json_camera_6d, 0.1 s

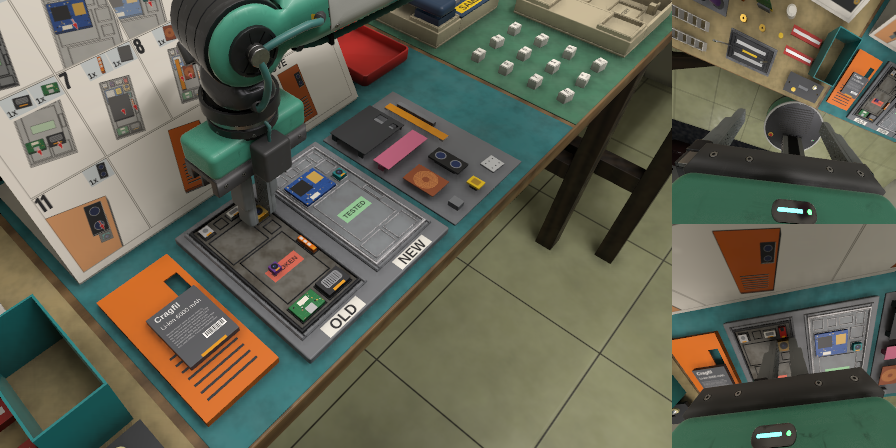R -84 -18 586, 0 64 77, 68 -56 47, 15. L -197 113 208, -1 64 76, 49 -66 56, 110. Camera 467, 1 -64 -77
{"right": {"position": [-0.084, -0.018, 0.586], "rotation": [-0.730, -0.525, 0.438, 0.684, -0.557, 0.471], "gripper": 0.015}, "left": {"position": [-0.197, 0.113, 0.208], "rotation": [-0.870, -0.381, 0.315, 0.494, -0.663, 0.562], "gripper": 0.110}}

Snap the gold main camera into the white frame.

{"right": {"position": [-0.084, -0.024, 0.579], "rotation": [-0.729, -0.526, 0.437, 0.684, -0.557, 0.471], "gripper": 0.013}, "left": {"position": [-0.196, 0.113, 0.207], "rotation": [-0.870, -0.382, 0.313, 0.494, -0.663, 0.562], "gripper": 0.110}}
